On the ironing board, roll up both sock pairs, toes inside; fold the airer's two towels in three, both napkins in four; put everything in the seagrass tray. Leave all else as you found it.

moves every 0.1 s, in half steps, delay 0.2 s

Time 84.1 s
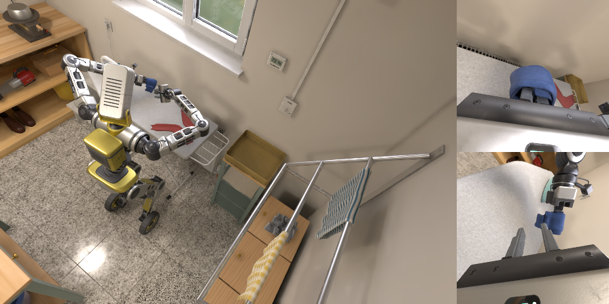C554 R431797563433555550479421558033e513773479 L422805600582545535556446437004e319750550

L486510539501490502500
L488512538501490502500
L488514538500492500500
L489516537500492500500
L490518534498492501500
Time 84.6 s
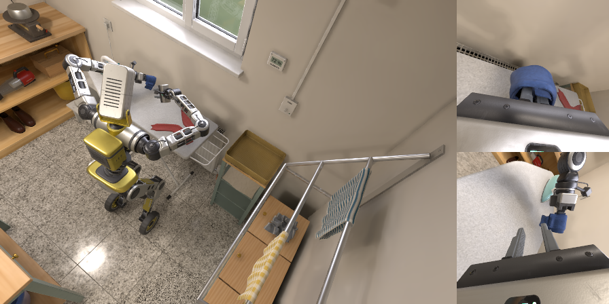C554 R431797563433555550479421558033e513773479 L419808610578546542562448442004e321751552

L492518527497492500500
L495520521497494500500
L498522514497496500500
L500524507496498501500
L502524499496500501500
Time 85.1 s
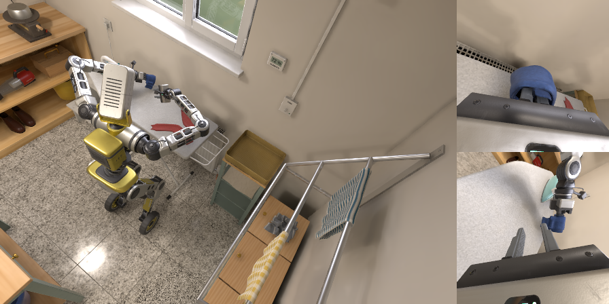C554 R431797563433555550479421558033e513773479 L417813618576546546566447446004e322755555

L505524489496502501500
L507522483493502500500
L511522478493504500500
L512522472493504500500
L512520472494504499500
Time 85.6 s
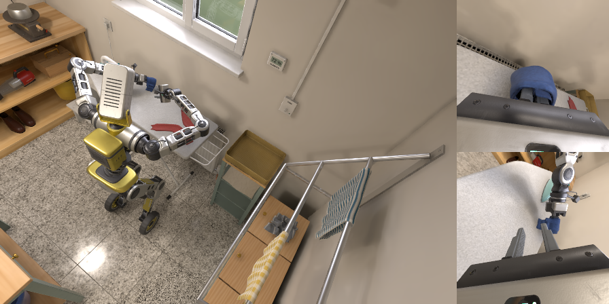C554 R431797563433555550479421558033e513773479 L418819617576548544565445449004e323759556

L512518472493504497500
L513516474493506497500
L512514475493506497500
L510514476493504497500
L511512478493502497500
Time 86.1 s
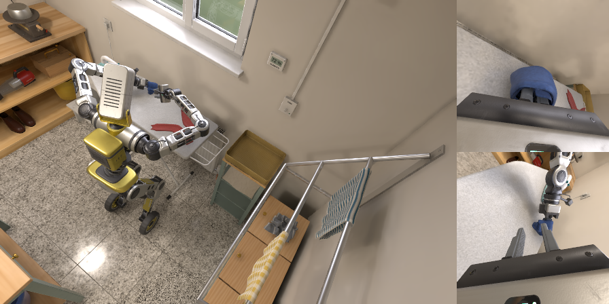C554 R431797563433555550479421558033e513773479 L421824610578550538562441449004e323761558

L511510478493502497500
L509506484
hold
hold
hold
